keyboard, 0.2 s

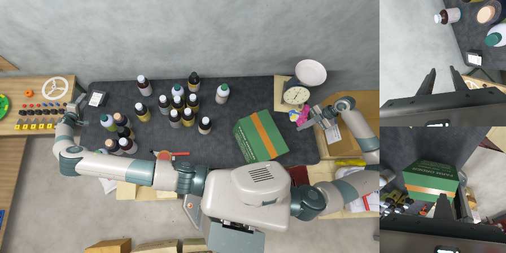R 614 1115 367, -39 91 -16, 38 0 -93, 0. L -656 1094 557, 0 49 87, -23 85 -47, 46. Base. Camera 2279, -2 95 32, 100 2 0

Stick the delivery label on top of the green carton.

R> f1 w2 L> f1 w2 B 38 6 1.7
